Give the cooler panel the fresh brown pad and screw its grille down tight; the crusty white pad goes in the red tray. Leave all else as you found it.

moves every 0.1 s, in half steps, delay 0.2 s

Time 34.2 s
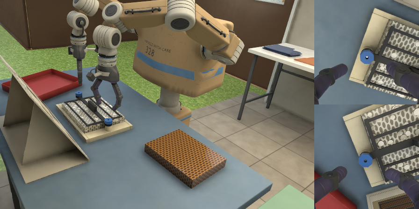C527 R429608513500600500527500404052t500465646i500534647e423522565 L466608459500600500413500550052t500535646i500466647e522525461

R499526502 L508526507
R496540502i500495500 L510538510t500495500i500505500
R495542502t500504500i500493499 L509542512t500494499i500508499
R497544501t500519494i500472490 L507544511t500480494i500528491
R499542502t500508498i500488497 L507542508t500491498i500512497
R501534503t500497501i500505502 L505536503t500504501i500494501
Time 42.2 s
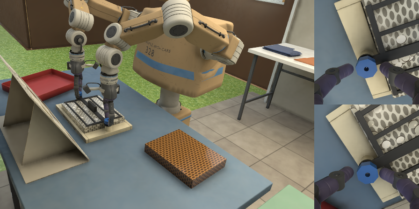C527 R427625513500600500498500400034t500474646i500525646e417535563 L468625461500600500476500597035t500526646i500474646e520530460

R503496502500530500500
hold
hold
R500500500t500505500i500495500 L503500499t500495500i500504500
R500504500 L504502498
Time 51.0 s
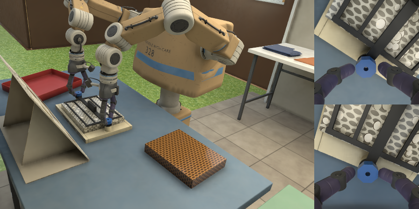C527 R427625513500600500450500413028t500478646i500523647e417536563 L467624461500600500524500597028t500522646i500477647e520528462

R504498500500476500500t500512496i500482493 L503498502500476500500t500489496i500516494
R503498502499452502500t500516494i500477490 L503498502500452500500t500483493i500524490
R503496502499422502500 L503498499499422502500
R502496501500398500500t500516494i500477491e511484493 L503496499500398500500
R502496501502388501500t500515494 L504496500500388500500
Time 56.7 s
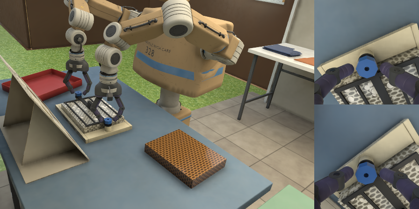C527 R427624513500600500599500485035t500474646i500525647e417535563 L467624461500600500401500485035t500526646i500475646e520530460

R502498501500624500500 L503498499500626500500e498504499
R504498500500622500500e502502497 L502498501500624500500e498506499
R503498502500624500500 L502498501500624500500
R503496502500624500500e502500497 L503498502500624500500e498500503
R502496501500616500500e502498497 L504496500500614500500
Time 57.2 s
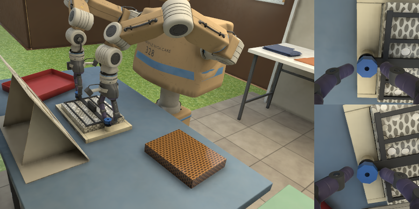C527 R427624513500600500519500402035t500474646i500525647e417535563 L467624461500600500452500588035t500526646i500475646e520530461

R502496501500576500500 L504498500502576501500
R503498502500530500500
L502496501500506500500
L502496501
hold
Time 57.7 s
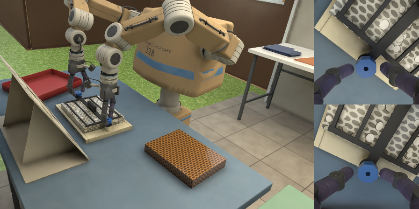C527 R427624513500600500455500411035t500474646i500525647e417535563 L467624461500600500516500599035t500526646i500475646e520529461

hold
hold
hold
L502498501
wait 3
R501502498t500504500i500495500 L504502500t500496500i500504500
R499506497500502500500 L504506500
R501506498t500504500i500495500 Lt500496500
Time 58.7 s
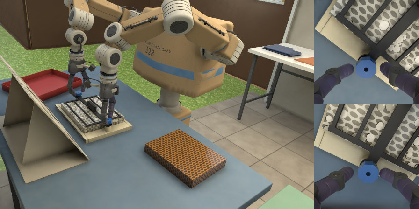C527 R427624513500600500455500411035t500474646i500525647e417535563 L467624461500600500516500599035t500526646i500475646e520529461

R503500499499496502500t500504500i500496500 L502500501500496500500t500496500i500504500
R503496499499474502500t500504499i500493498 L502496501500474500500t500499500i500501500
R502496501500448500500t500510496i500484494 L503496502500448500500t500494498i500510497
R502498501500416500500t500516494i500476490 L504498500500416500500t500488496i500519493
R502496501500392500500e512482495 L503498499500392500500t500485494i500524490
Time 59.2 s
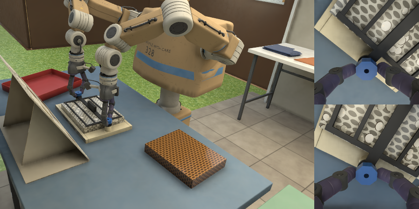C527 R427625513500600500461500408025t500479646i500520647e417536562 L467625461500600500509500600026t500521646i500479646e519530461

R503496502500382500500t500516494 L502498501499380502500i500522491
R502496501500378500500 L503498502499378502500t500484494i500522491
R503496502500374500500e516478493 L503498502500376500500
R503496502499376502500 L502496501500378500500
R502496501499376502500 L504496500500376500500
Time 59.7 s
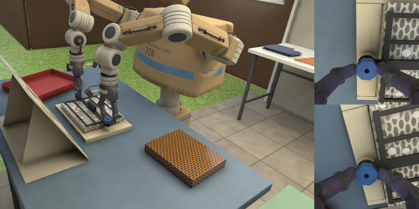C527 R427626512500600500550500413022t500480645i500519646e420532562 L467625461500600500426500567022t500520645i500481646e520535457

R502496501502376501500e506496494 L504498500500376500500e495510502
R502496501502376501500 L503498502500376500500e493500508
R503496502500378500500e499502497 L503496502500378500500e496498507
R503496502500376500500e496508500 L504496500500376500500e495504504
R502496501500374500500 L503498499500374500500e495504504
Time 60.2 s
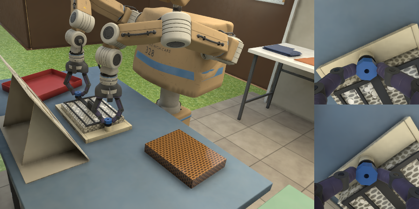C527 R427626512500600500600500505022t500480645i500519646e422528561 L467625461500600500407500464022t500520645i500481646e519538455

R502496501499378502500e499504497 L502498501500376500500e495504504
R502496501499378502500 L504496500500378500500e495502504
R502496501500374500500e498506499 L504496500500376500500e496502502
R502496501500376500500 L504498500500376500500e495504504
R503496502500378500500e497508498 L503498502500376500500e496504502
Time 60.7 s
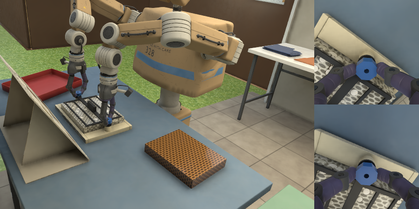C527 R426625513500600499530501596022t500480645i500519646e422528561 L467625461500600500501500400022t500520645i500481646e519538455

R503496502499378502500 L503496502500376500500e498500503
R502496501499374502500e499506497 L503496502500374500500e499502502
R502496501499374502500 L504496500500374500500e497506501
R502496501500374500500e500504496 L503498499500374500500e497504501
R503496499500376500500 L503498499499378502500e498498503
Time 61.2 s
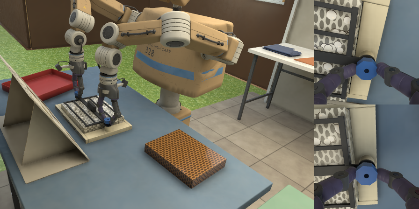C527 R427625513500600500437500578022t500480645i500519646e422528562 L467625461500600500584499446022t500520645i500481646e519538456

R503496502500378500500 L502496501499378502500
R503496502500384500500 L503496502502384501500
R502496501500422500500 L503498502502422501500
L504498500500468500500
hold
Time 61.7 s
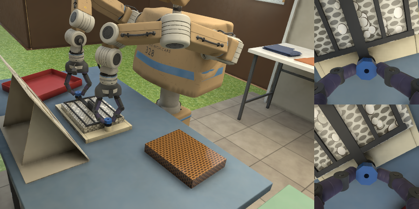C527 R427625513500600500404500473022t500480645i500519646e424525561 L467625461500600500583500556022t500520645i500481646e519541454

hold
Rt500508497i500488496 Lt500493498i500512496
Rt500501500i500499500 Lt500501500i500501500
Rt500498500i500502500 L503496502t500502500i500498500
R504494500500504500500t500496500i500504500 L503496502500504500500t500504500i500496500
R504494500500522500500t500496500i500504500 L503494502500524500500e498488508
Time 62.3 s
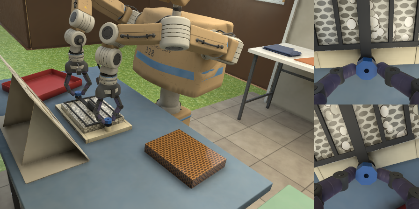C527 R426625513500600500406500467025t500479646i500520647e424525561 L467625461500600500579500561025t500521646i500479646e519541454

R502494501500546500500 L503492499500548500500
R501496503500578500500t500499500i500503500 L502492501500578500500t500501500i500498500
R503496502500602500500t500499500 L503496502500602500500t500501500i500498500
R503496502500612500500 L503496502500614500500t500502500
R502498501500616500500 L503496502502618501500e501476514
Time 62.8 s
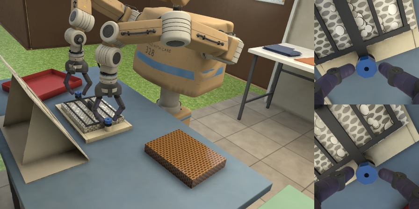C527 R427625513500600500400501508033t500475646i500524647e423526561 L467624460500600500597500524032t500524646i500476646e519538456

R502498501500616500500 L502498501502616501500
R503498502500614500500 L503498502500616500500
R503496502500616500500 L503496502500618500500
R503498502500616500500 L502496501500616500500
R502498501500614500500 L503498499500616500500e498500503
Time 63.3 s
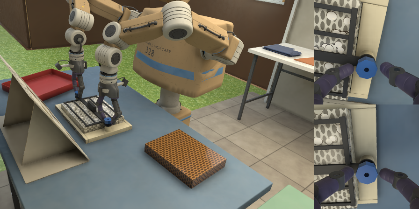C527 R427624513500600499464501593034t500474646i500525647e418532563 L467624461500600500561500421035t500526646i500475646e520531460

R502498501500614500500 L503498499499616502500e500506496
R503498499500618500500e501506494 L504498500500618500500
R503498499500618500500 L503496502500618500500e498500503
R503496502500614500500e504502493 L503496502500616500500e497506498
R503498502501614498500e504498493 L504498500500616500500e497508498
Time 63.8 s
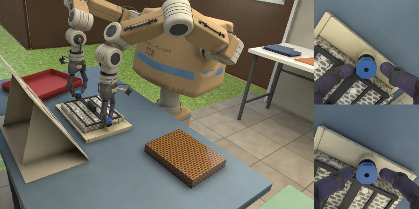C527 R426625512499600499554501584034t500474646i500525647e417535563 L467624460500600500473500404035t500526646i500475646e520530460

R502496501501614498500 L502498501500616500500e497506501
R502496501500616500500e503500495 L502498501500618500500
R503498502500614500500 L502498501500614500500e499502502
R503498502500616500500e503498495 L504496500500618500500e499506497
R502498501500618500500 L503498502500618500500e500508496
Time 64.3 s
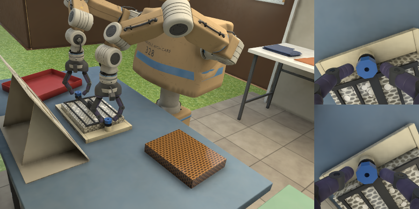C527 R426624513499600500600501499034t500474646i500525647e417535563 L467624460500600500403500474035t500526646i500475646e520530460

R503496499500616500500e503500495 L502496501500618500500
R503498502500614500500e503498495 L502498501500616500500e499504502
R502496501500616500500 L504498500500618500500e498508496
R502496501500614500500e502502497 L504498500502616501500e498508496
R502498501500616500500 L502496501502618501500e497504501
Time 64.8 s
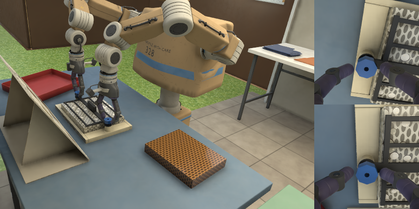C527 R426625513499600500550500413034t500474646i500525647e418535562 L467624461500600500430500571035t500526646i500475646e520530461

R503498502500616500500e501500498 L502498501500618500500
R503498502498610499500e501500498 L502498501499610502500
R503496502500570500500 L504498500500570500500
R503496502500530500500 L504496500500530500500
hold
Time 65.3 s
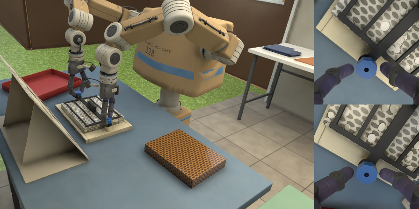C527 R427625513500600500453500412034t500474646i500525647e417535562 L467624461500600500524500597035t500526646i500475646e520528462

R502498501
hold
hold
hold
R503498499
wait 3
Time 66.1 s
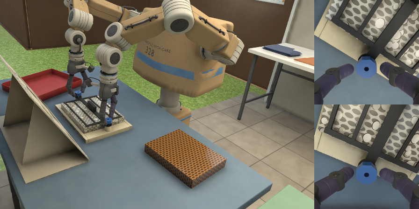C527 R427625512500600500451500413034t500474646i500525647e417535562 L467624461500600500526500597035t500526646i500475646e520528462

R502500501t500504500i500495500 L503502502t500496500i500504500
R501502503 L502506501
Rt500504500i500495500
R502498501500496500500i500499500 L503500499500496500500t500496500i500504500
R503496499500478500500t500505499i500493498 L503498502500476500500t500501500i500500501
R504496500499452502500t500511496i500484494 L503498502500452500500t500496499i500507498
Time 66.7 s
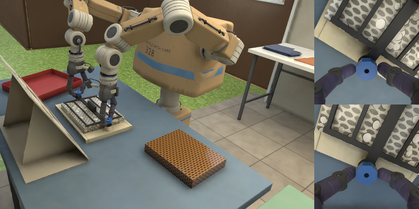C527 R426625513500600500452500412026t500478646i500521647e417536562 L467625460500600500525500597027t500522646i500479646e519529462

R503498502499422502500t500516494i500476490 L503498499500420500500t500490496i500516494
R502498501500398500500e512480495 L504496500500398500500t500484494i500524490
R502496501500386500500 L503496502500384500500i500522491
R502496501500384500500t500515495 L503496502500382500500t500485495i500522491
R503496502500384500500 L502496501499382502500
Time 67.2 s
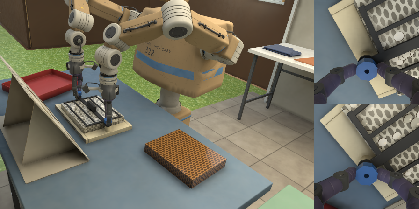C527 R426625512500600500510500400022t500480645i500519646e418533562 L467625460500600500465500594023t500520645i500481646e520531460

R503496502500386500500 L502496501500386500500
R503496502499386502500e516480493 L503496502500384500500
R503496502499384502500e510490494 L503496502498382499500
R503496502502384501500 L503496502498384499500e495506504
R502496501502384501500e500506496 L503496502500384500500
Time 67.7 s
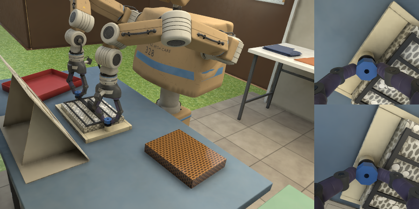C527 R426625512500600499594500466022t500480646i500519646e422528562 L467625460500600500400500506022t500520645i500481646e519538455

R502496501500386500500 L503496502500384500500e498500503
R502496501500384500500e496506500 L504496500500382500500e497498505
R502496501499384502500 L504496500500384500500
R502496501500382500500e497506498 L503496499500382500500e496504502
R501496503500384500500 L503496502500382500500e497498505
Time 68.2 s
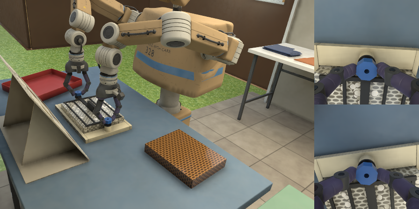C527 R426625512500600499577501564022t500480646i500519646e422528561 L467625460500600499444499417022t500520645i500481646e519539455

R501496503500384500500e498506499 L503496502500382500500e496496507
R502496504499384502500 L503496502502384501500e496504502
R503496502499386502500e502502497 L504496500500384500500e496504502
R503496502499384502500 L504496500500382500500e496504502
R502496501500384500500e500506496 L504496500500382500500e496502502
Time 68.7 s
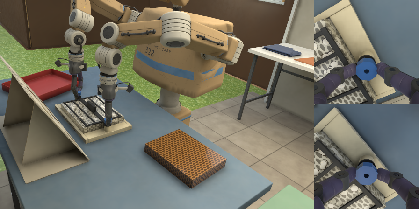C527 R426625513500600499495501600022t500480646i500519646e422528562 L467625461500600500533500406022t500520645i500481646e519538456

R502496501502384501500e498506495 L503496499502384501500e498502503
R502498501502384501500e498508495 L503496499500382500500e498500503
R503498499500384500500 L503496499500382500500e496504502
R502496501500384500500e506496494 L503496502500382500500e499504502
R503496502500386500500 L503498502500384500500
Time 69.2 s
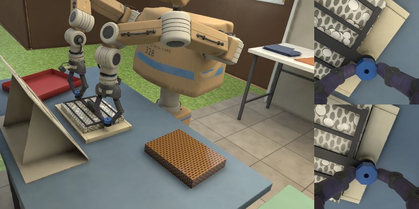C527 R426625513500600500412500547022t500480646i500519646e422528562 L467625460500600500598500482022t500520645i500481646e519538456

R503496502500392500500 L503498502500390500500e497506501
R503494499500430500500 L504496500500428500500
R502492501500472500500 L503492502
R503490502 L503490502
R502490501 L503490502
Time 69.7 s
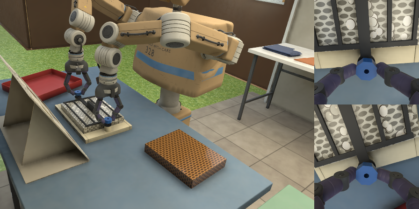C527 R426625512500600500405500467022t500480646i500519646e424525561 L467624460500600500579500561022t500520645i500481646e519539455

R502492501 L504492500
hold
hold
hold
R503488502 L503488502
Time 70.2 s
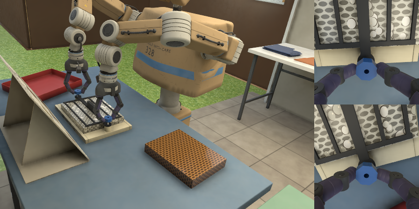C527 R426623513500600500406500467022t500480646i500519646e424524561 L467623460500600500580500561022t500520645i500481646e519538455

R509478505 L507478504
R521478516499492502500 L520478514499510502500
R534488529499484502500 L536484525499520502500
R549496539500480500500 L554494535500530500500
R555504545500478500500 L561504539501534498500
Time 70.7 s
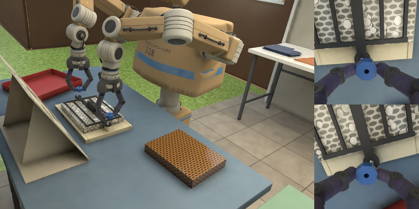C527 R430620516500600500408499462022t500480646i500519646e425521564 L471620463500600499584501555022t500520645i500481646e522535453

R549522539500480500500t500516494i500478492 L555522536501532498500
R536540530501486498500 L543538529501524498500e509514484
R521548516501492498500 L525544517503514499500
R509544508 L510542506
R503532502 L503532502
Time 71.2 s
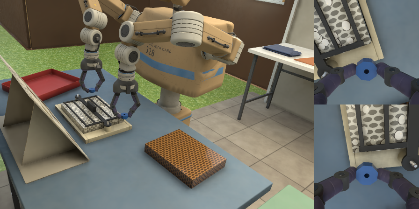C527 R440626524500600500414500449022t500481646i500519646e423521565 L482625471500600499594500534022t500520645i500481646e527536448

R502518501 L503520502
R502508501 L503508502
hold
R502500501 L502498501
hold
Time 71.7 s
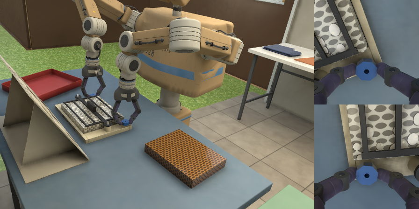C527 R440633524500600500414500449022t500481646i500519646e422527562 L482632471500600500594500534022t500520645i500481646e526540447

hold
hold
R502498501
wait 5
Lt500485494i500522492
hold
Rt500511496i500484494 Lt500489496i500515495
Rt500503499i500495499 L502500501t500497499i500505498
R502500501t500499500i500501500 L502502501t500501500i500499500
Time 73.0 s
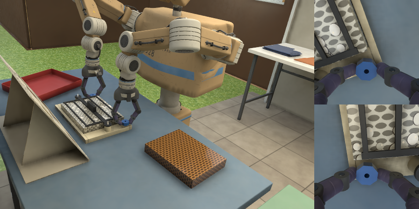C527 R440633524500600500414500449022t500481646i500519646e422527562 L482632471500600500594500534022t500520645i500481646e526540447

Rt500497500i500503500 Lt500504500i500497500
R502496501t500495500i500506500 L502496501t500505500i500495500
R502478501t500481500i500519500 L502484501t500508500i500493499
R502454501500502500500t500470500i500531500 L502468501t500505501i500494500
R496430502500504500500t500464500i500536500 L501454503i500497500
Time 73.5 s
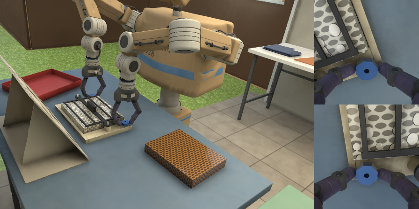C527 R440632524500600500414500449031t500476646i500523646e422527562 L482632471500600500594500534031t500524645i500477646e526541447

R489422499500518500500t500474500i500527500 L495448504502498501500
R487440499498558496500 L485454506508496507500
R487466499495596493500 L474464509518492513500
R485478498496616491500e482508529 L467476509525488517500
R483480497497618489500e483508525 L465484510529486518500
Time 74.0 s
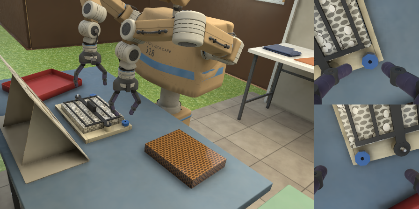C527 R438617524501600498403501475108t500437646i500562647e423519570 L480621472497600504593502535039t500528646i500472646e528535447

R480480498498618487500e482512527 L464488512531486522500
R479482500498618487500 L460490514531486522500
R478482499502620485500 L458492513532488520500
R478482499503618483500 L458492513533488519500
R477484496504620481500 L458492513534488517500
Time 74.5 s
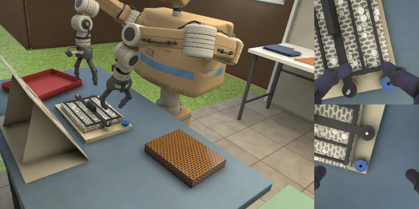C527 R432613523506599491431511571109t500436646i500562647e418521579 L469618475478594528588506548039t500528646i500472646e535542439

R479484497504620481500e485514522 L458492513534488517500
R478482499505618480500e489512519 L461492512532488516500
R480482498506610478500e487514518 L466492511528490516500
R482484499506600478500e489516515 L472494509524492514500
R485488498505582482500 L476494510522494510500
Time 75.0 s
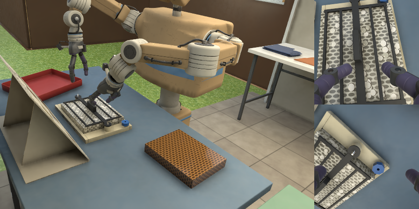C527 R426609522512598485530511595109t500436646i500562647e413525585 L457616479462578550581503558039t500528646i500472646e539553435

R489490499505562487500 L484498507517496507500
R496492500503540490500 L491496504510498506500
R499494502502522497500 L496496502505498503500
hold
R503498499500500500500
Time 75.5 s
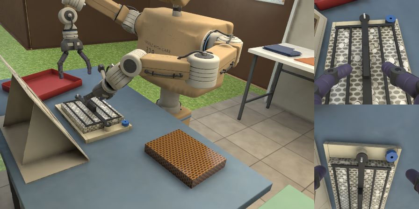C527 R423607521515597481578500562109t500436646i500562647e411528589 L452615480455567559579500561039t500528646i500472646e540560433

R503498499
hold
Ri500501500
Rt500493498i500508498
Rt500479492i500522493
Rt500469485i500533486
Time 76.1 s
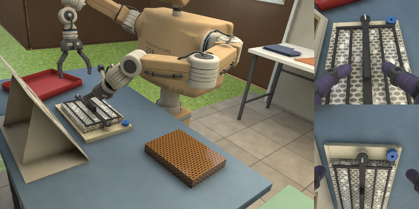C527 R422607521515597481579500561112t500435646i500564647e411528589 L452615481454567559579500562039t500528646i500472646e540561433

Rt500472483i500532483
Rt500481487
hold
Ri500504497
Rt500499499
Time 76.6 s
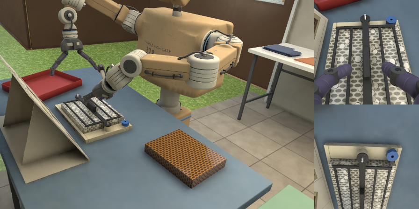C527 R422607521514597481579500561126t500400628i500600630e411528589 L452615480454567559579500562039t500528646i500472646e540561433

L501500503t500494500i500504501
L497510510
L491522516t500494500i500505500
L487532523t500499500i500503500e480514514
L487536523t500494498i500508497
L490530517t500499500i500502500
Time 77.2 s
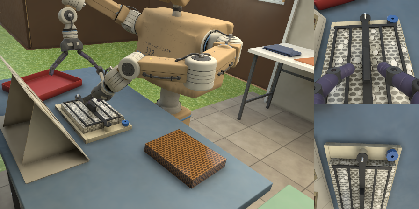C527 R422607521514597481579500561126t500399626i500603628e411528589 L450619483454567559579500562029t500522646i500476647e538562434

L493522512t500493498i500510497
L499510506t500489496i500516494
Lt500501501i500499501
hold
Lt500508503i500491504
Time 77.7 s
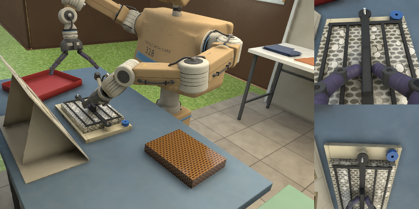C527 R422607521515597481579500561126t500399626i500603628e411528589 L447625486454567559579500562009t500514644i500488643e535566437

Lt500497500i500502501
hold
Lt500494500i500506500
Lt500495500i500506500
Lt500495500i500505500
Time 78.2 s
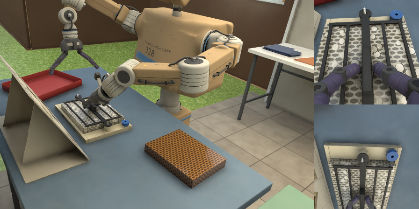C527 R422607521515597481579500561126t500399626i500603628e411528589 L447625486454567559579500562013t500515646i500485647e535566437

Lt500496498i500507497
Lt500485493i500523488
Lt500475485i500537475
Lt500471482i500541471
hold
